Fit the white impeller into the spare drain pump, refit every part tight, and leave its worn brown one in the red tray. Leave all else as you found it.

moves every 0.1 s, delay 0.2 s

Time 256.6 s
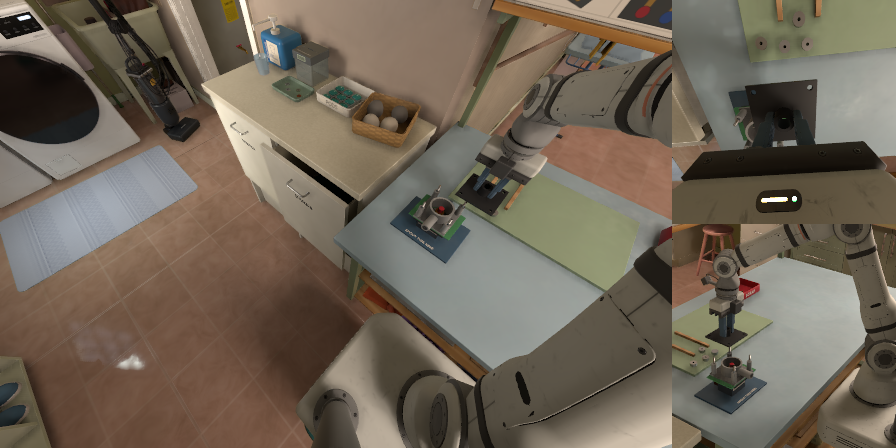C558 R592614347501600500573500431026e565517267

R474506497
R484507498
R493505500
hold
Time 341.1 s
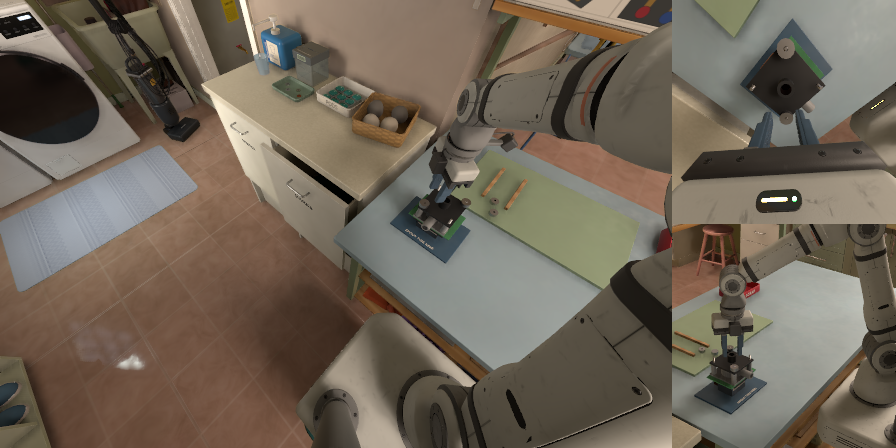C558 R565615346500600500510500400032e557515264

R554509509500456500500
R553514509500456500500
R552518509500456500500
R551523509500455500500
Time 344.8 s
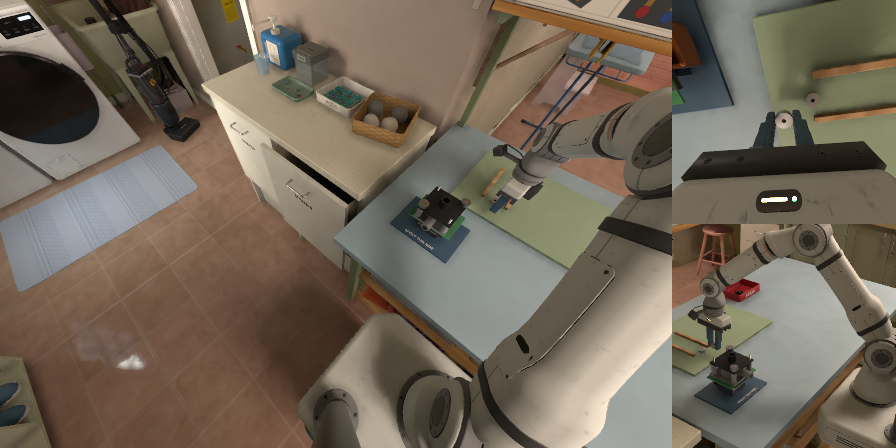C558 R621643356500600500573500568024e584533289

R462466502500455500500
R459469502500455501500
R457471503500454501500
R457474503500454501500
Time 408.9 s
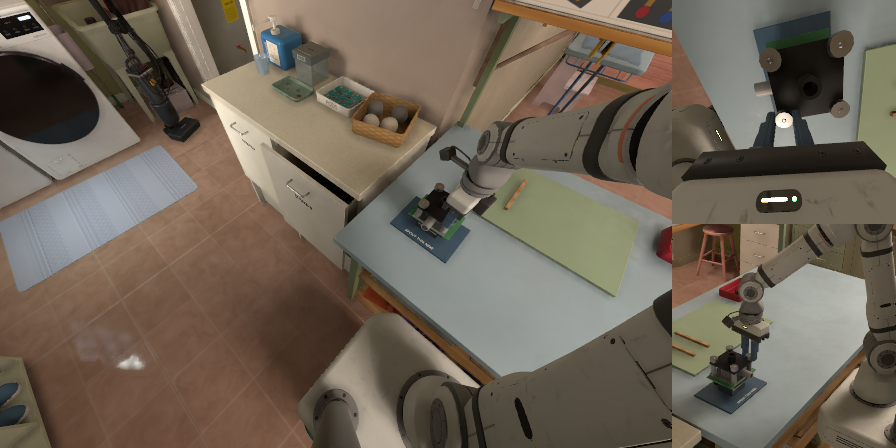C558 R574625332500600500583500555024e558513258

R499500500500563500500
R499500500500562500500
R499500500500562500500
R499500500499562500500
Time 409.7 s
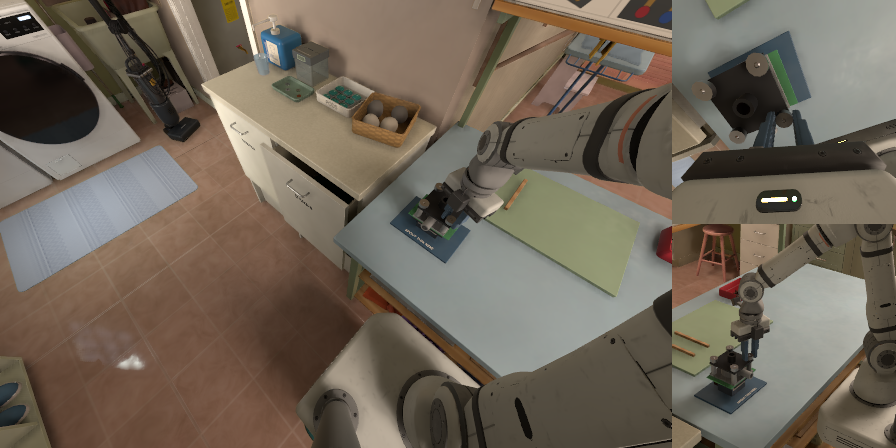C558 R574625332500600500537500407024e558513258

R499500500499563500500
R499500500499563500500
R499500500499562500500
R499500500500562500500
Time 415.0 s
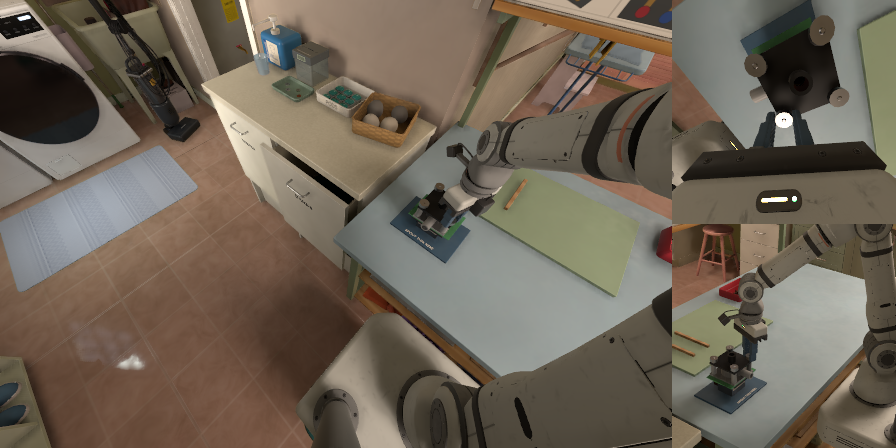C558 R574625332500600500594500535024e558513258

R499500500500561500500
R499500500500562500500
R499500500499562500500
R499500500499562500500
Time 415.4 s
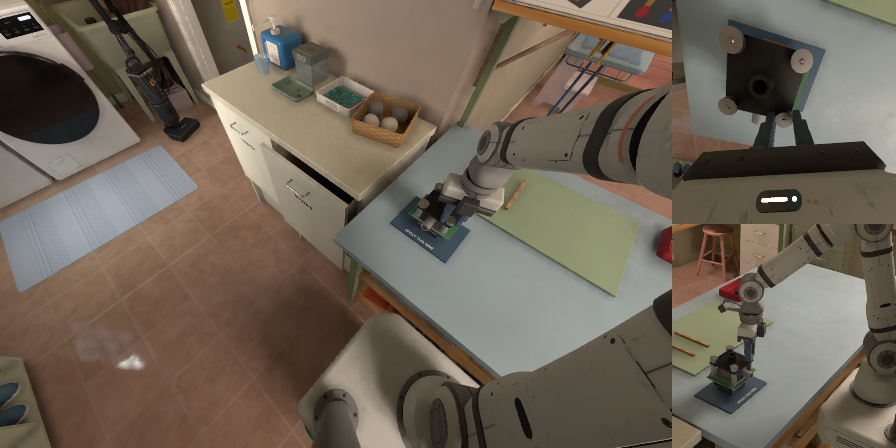C558 R574625332499600500592501460024e558513258

R499500500499562500500
R499500500499562499500
R499500500499562500500
R499500500500562500500
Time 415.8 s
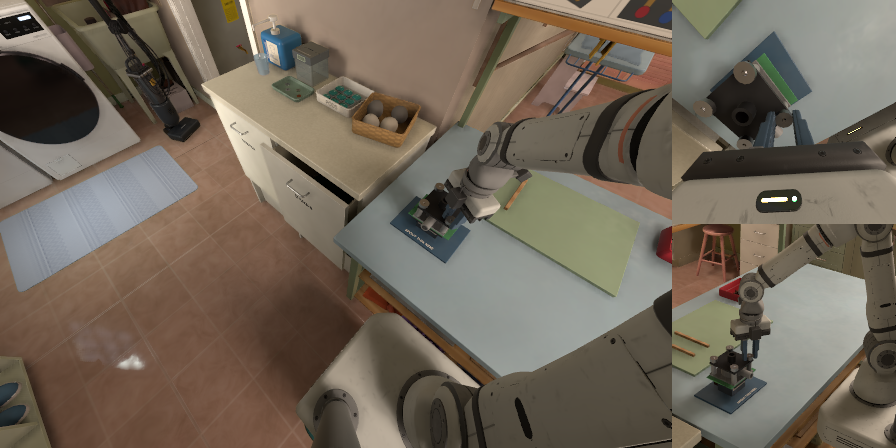C558 R574625332499600500515501401024e558513258

R499500500500561500500
R499500500500561500500
R499500500500561500500
R499500500500558500510
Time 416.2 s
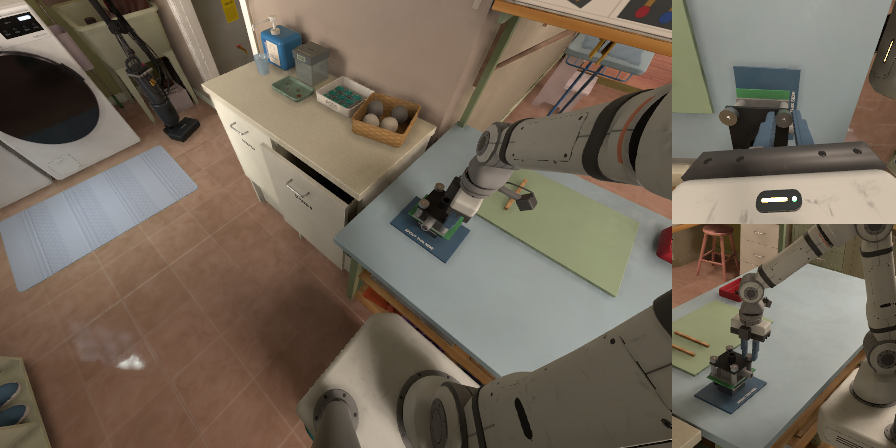C558 R574625332500600500433500426024e558513258

R499500500500538500507
R499500500500511500500
R500500500500479500500
R501500500500454500500
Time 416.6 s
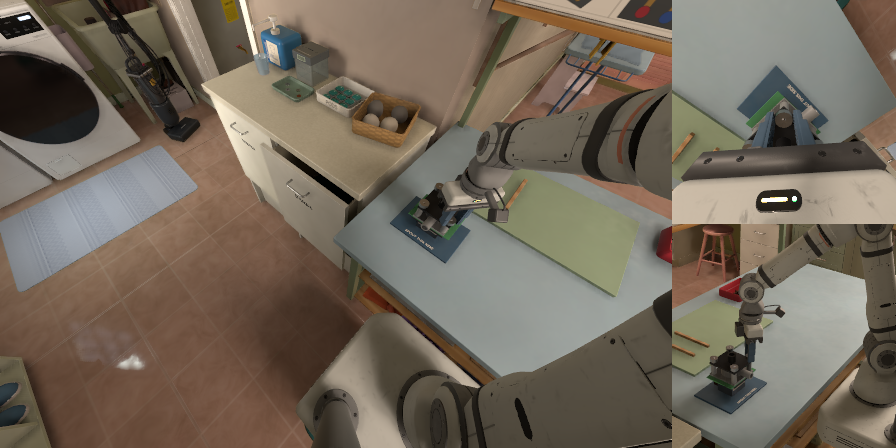C558 R574625332500600500401500489026e558513258

R500500500500442500500
R500500500500440500500
R500500500500440500500
R500500500500440500500
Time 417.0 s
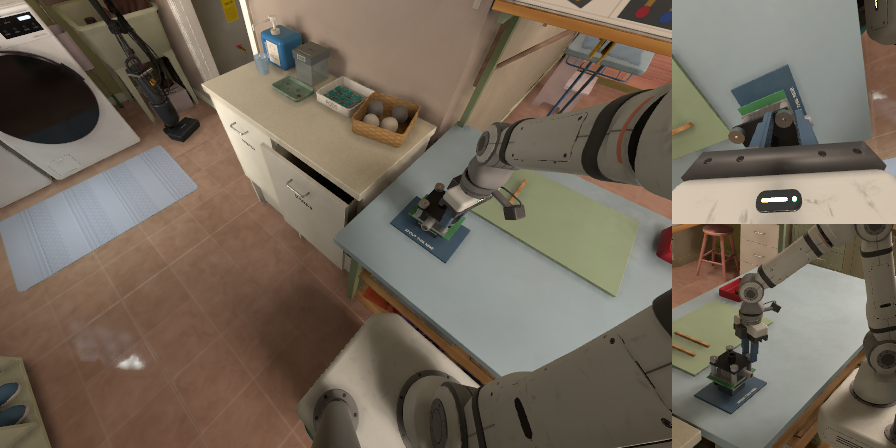C558 R574625332500600500418500443031e559513258

R500500500500439500500
R500499500500439501500
R500499500500440501500
R500500500500440500500
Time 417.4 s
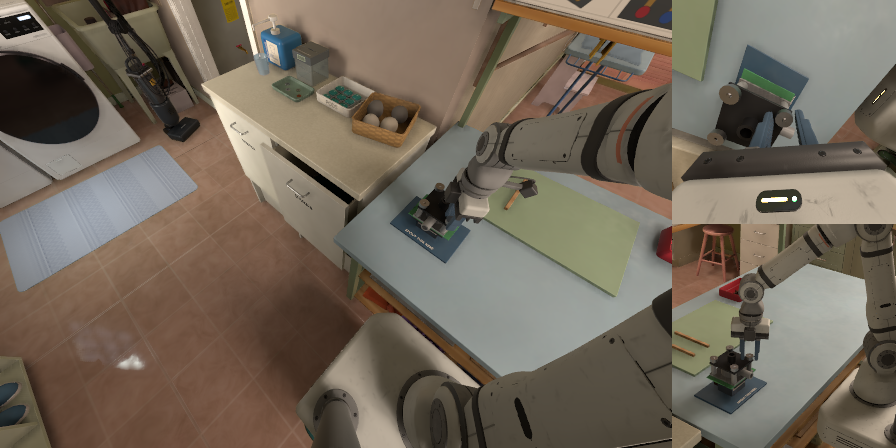C558 R574625332500600500491500400031e559513258

R500500500500440500500
R500500500500444500486
R500500500500463500500
R500500499500485500500
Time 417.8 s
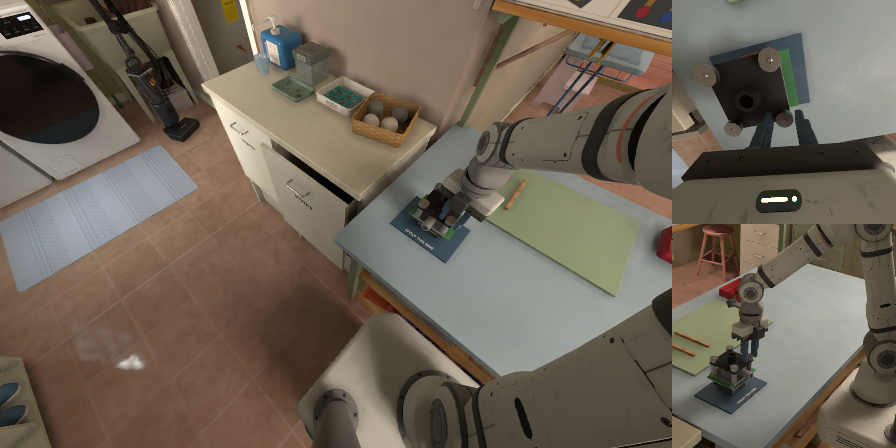C558 R574625332500600500571500430031e559513258

R500500500500497500500
hold
hold
R499500500500500500494
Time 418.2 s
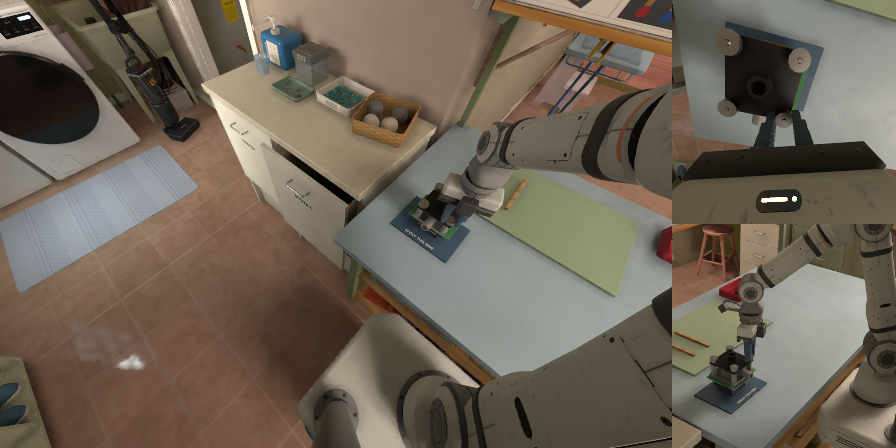C558 R574625332500600500590500457022e559513258

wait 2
R499500500500517500500
R499500500500534500500
R499500500500542500500
R499500500500541500500
R499503500500534500500
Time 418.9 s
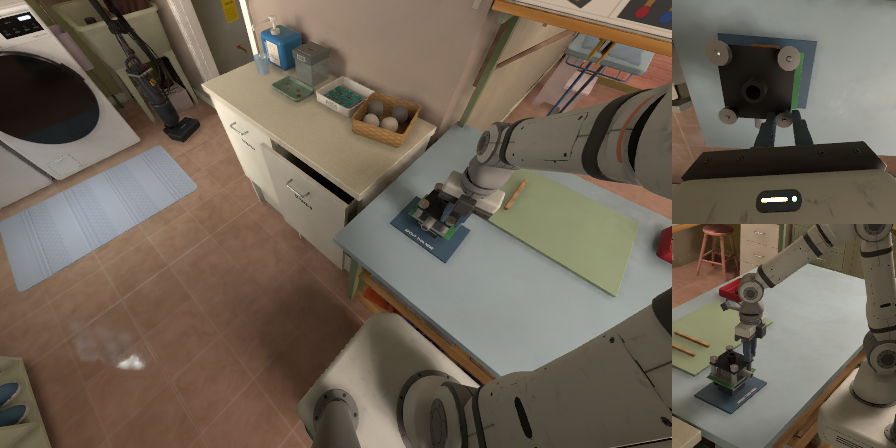C558 R574625332500600500578500437022e558513258

R499506500500526500500
R499506500500523500500
R499506500500523500500
R499506500500524500500
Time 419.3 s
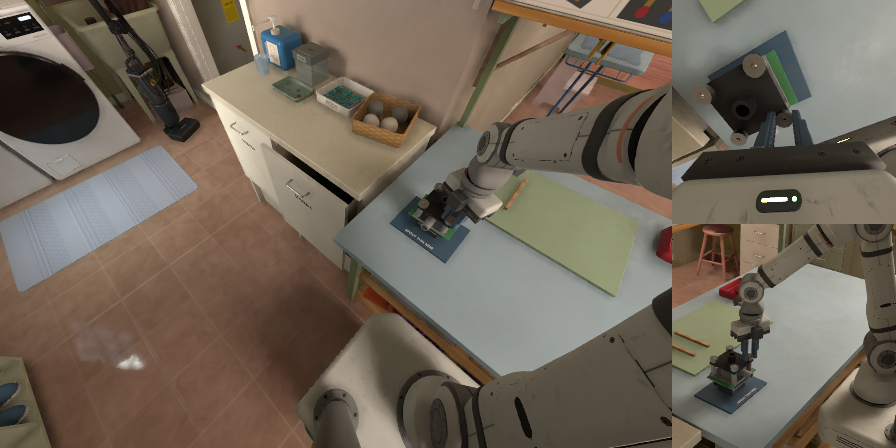C558 R574625332500600500540501408022e559513258

R499506500499523500500
R499506500499519500500
R499506500500513500500
R500500501500498500500
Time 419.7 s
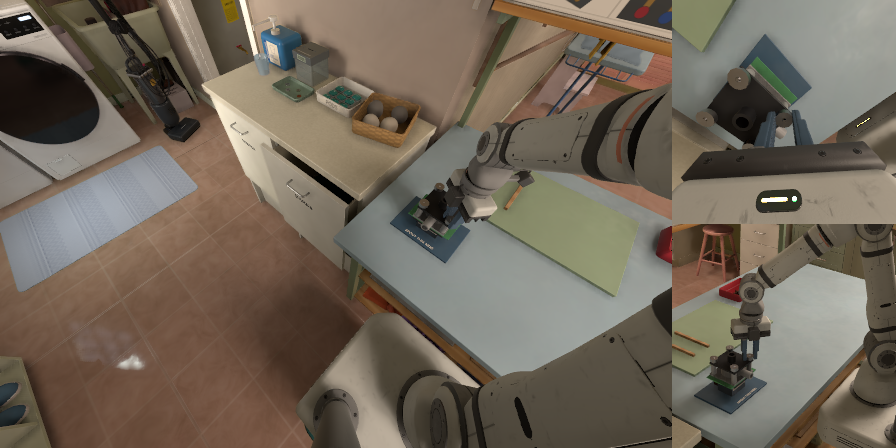C558 R574625332500600500509500400022e559513258

hold
hold
hold
hold
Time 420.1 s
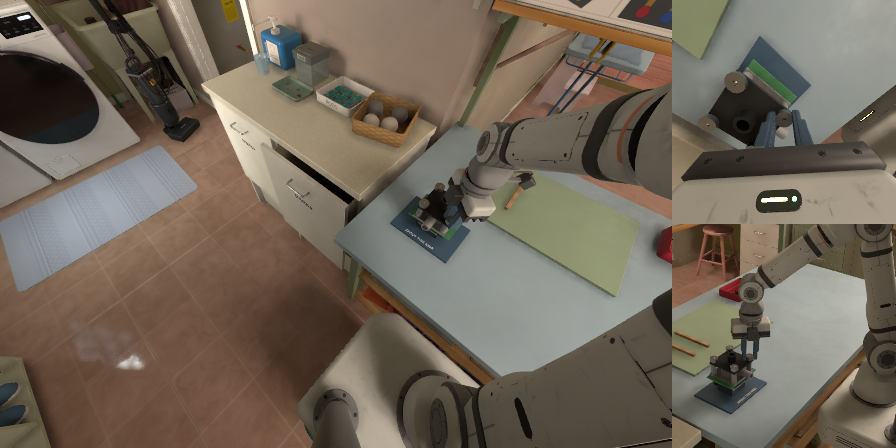C558 R574625332500600500504500400022e559513258

R500502501500508500500
R500504501500515500500
R500504501500513500500
hold
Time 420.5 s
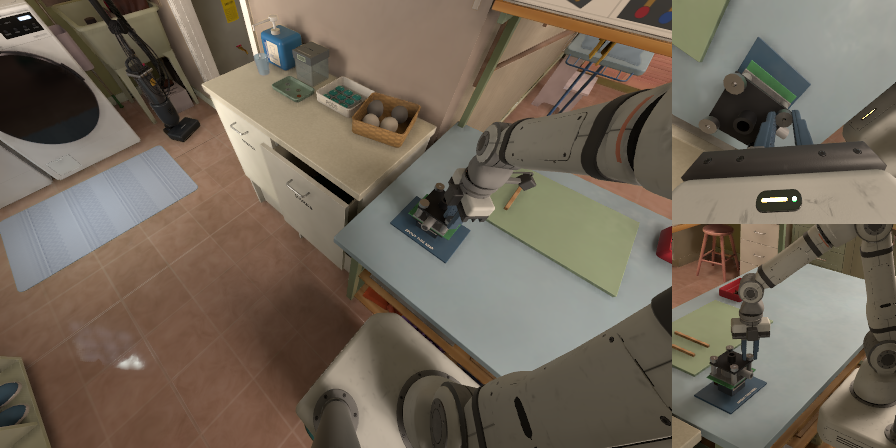C558 R574625332500600500498500400022e559513259

hold
R500502501
R500501501500502500510
R500500501
hold
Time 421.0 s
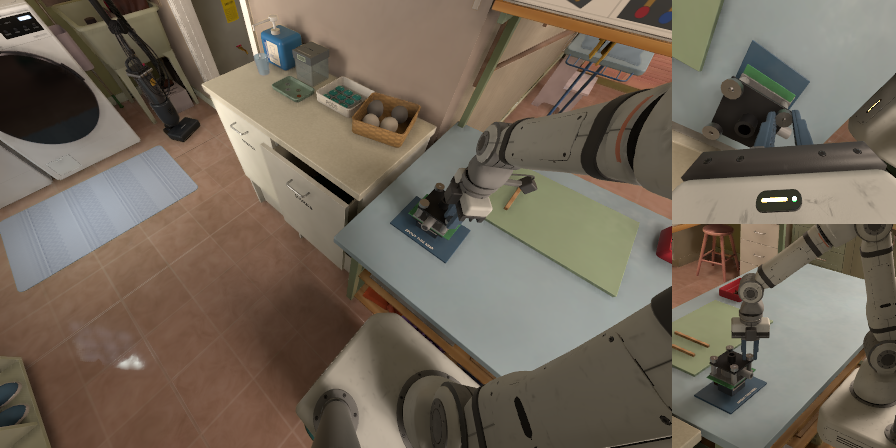C558 R574625332500600500491500400022e559513259

hold
hold
hold
R500490500
R500479499
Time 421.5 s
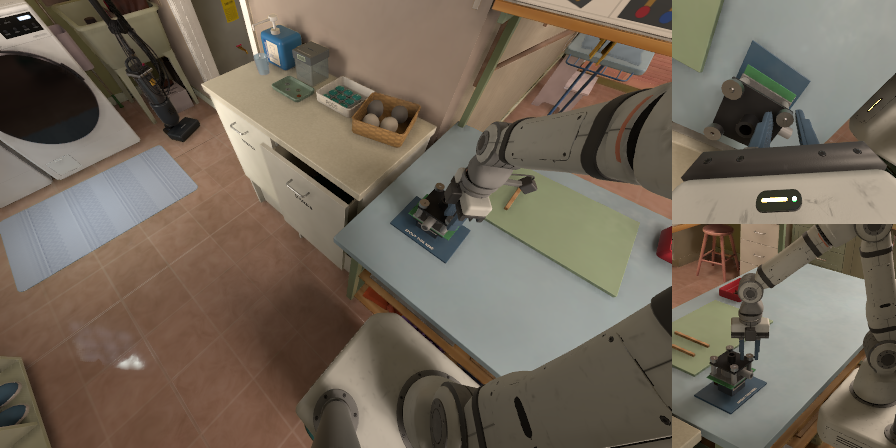C558 R574625332500600500490500401032e559513258

R500469497
R499465494
R499465492
R498471490
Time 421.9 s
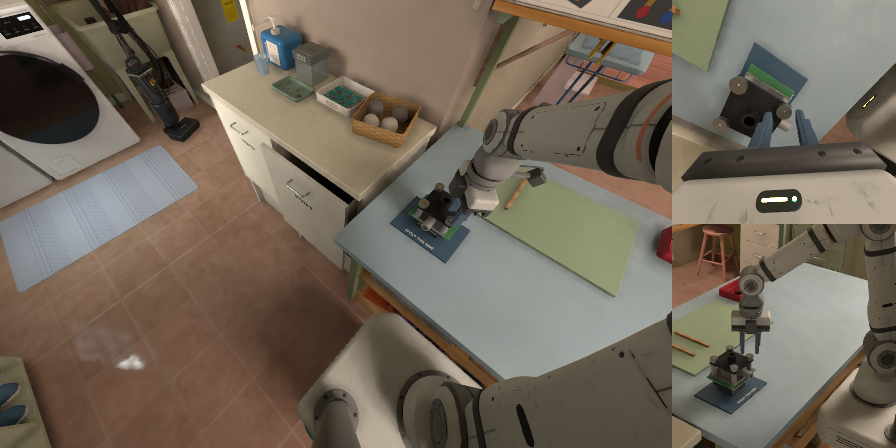C558 R574618332500600500490500401032e558512254

R498479492
R499487494
R499494496
hold
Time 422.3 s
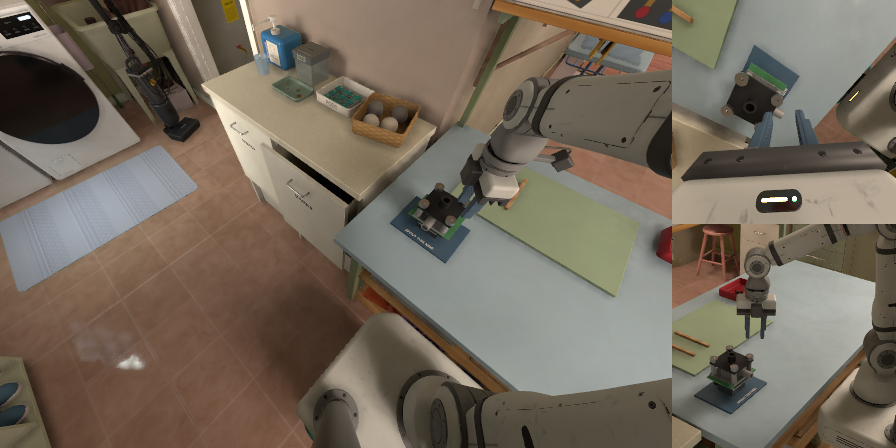C558 R573605328500600500490500401032e556510245

hold
hold
hold
hold
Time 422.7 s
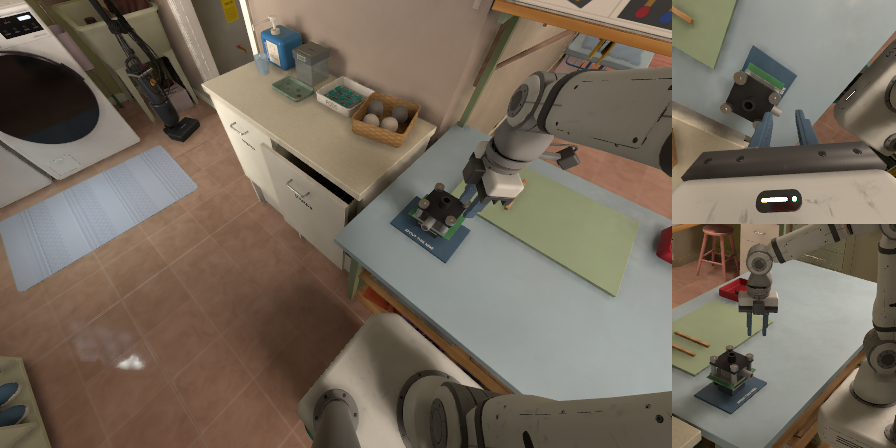C558 R573604327500600500490500401032e556510243

hold
hold
hold
hold
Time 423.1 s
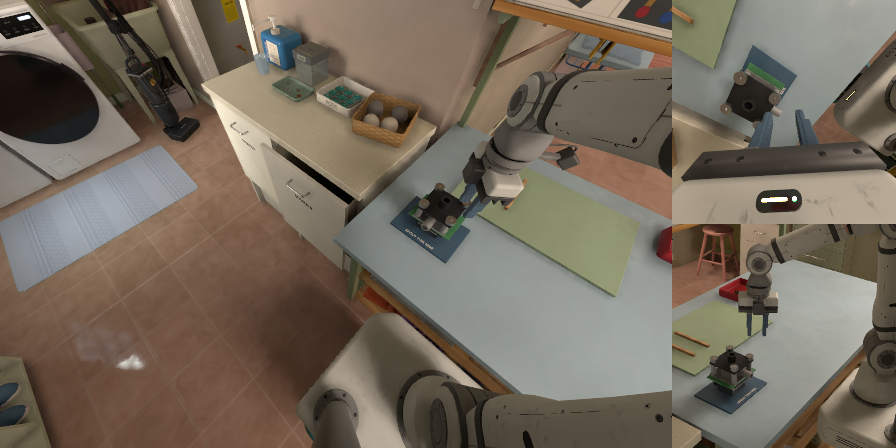C558 R573604327500600500490500401032e556510243

hold
hold
hold
hold
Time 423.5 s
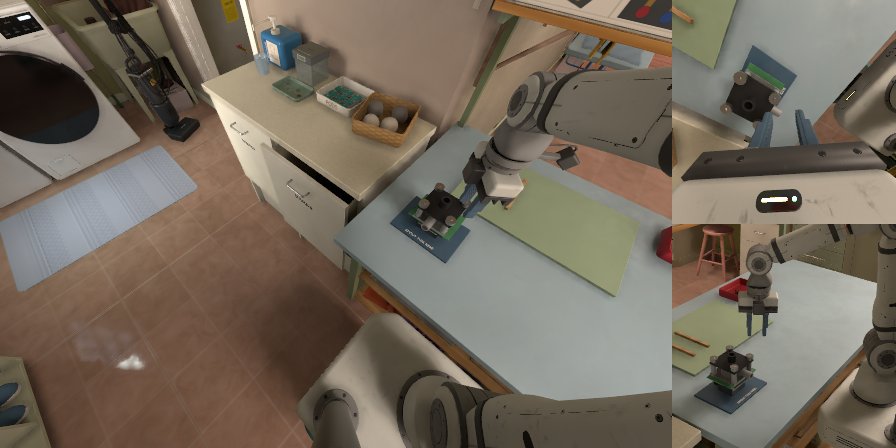C558 R573604327500600500490500401032e556510243

done
